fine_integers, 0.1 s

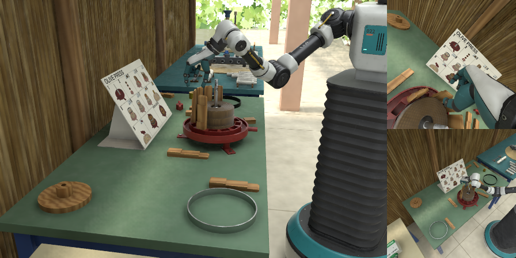R 579 -487 230, 3 -5 -100, 60 -80 6, 26, tips 15 18 124, 15 75 125, 6 44 73, -10 41 66, -22 39 59. Base. Camera 1610 358 560, -72 -60 -36, -64 77 0
57871,-48718,22960,29234,9829,179,2573,1477,1845,12432,1535,7477,12536,598,4360,7264,-995,4056,6571,-2168,3929,5896,0,0,0

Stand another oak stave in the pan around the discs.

60378,-45880,24147,27954,13383,226,2602,1495,1802,12483,1536,7494,12591,573,4374,7407,-997,4062,6602,-2174,3962,5872,22,2,1
